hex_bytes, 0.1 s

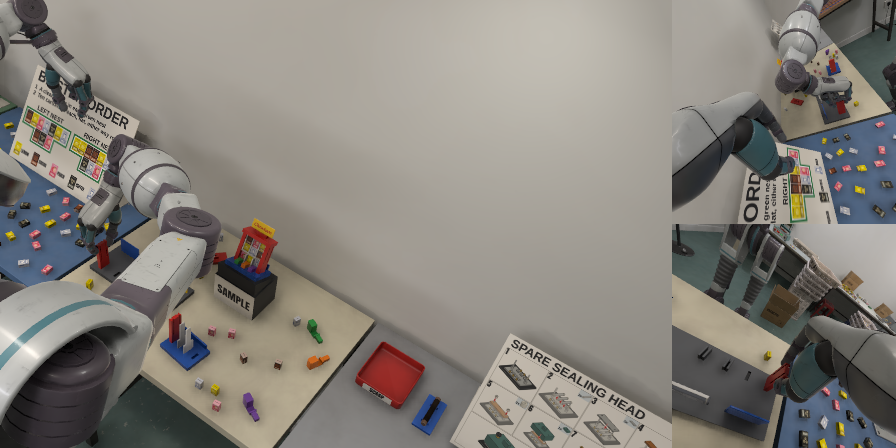R -417 1181 1150, -3 100 -2, -57 -4 -82, 11, tips 21 36 153, 23 81 154, 9 54 81. L -543 946 1403, 0 100 0, -96 0 29, 16, tips 22 -32 153, 23 -84 154, 9 -54 93. Base. Camera 1274, 11 66 75, 99 -17 0

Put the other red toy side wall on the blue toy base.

8008017DA800800800FFF80080080080080080080080E7EF800800800800800800DC5800800800800800800800800800800800800
